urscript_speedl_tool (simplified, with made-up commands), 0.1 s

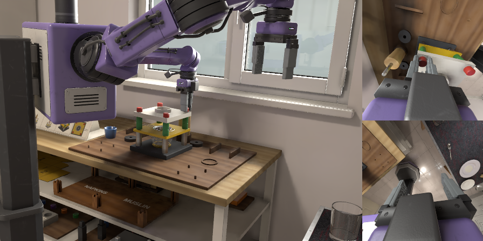R 235 96 935, 0 100 0, 54 0 -84, 94. L 35 319 1495, 0 100 0, -53 0 -85, 23. Base. Camera 515, 1 24 97, 100 -4 0

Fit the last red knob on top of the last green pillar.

right: speedl(in_tool([0.000, 0.000, 0.000, 0.00, 0.00, 0.00]), a=5)
right: rq_move(0)
left: speedl(in_tool([0.003, 0.000, 0.035, 0.00, 0.00, 0.00]), a=5)
left: rq_move(255)
set_base([0.000, 0.000, 0.00])
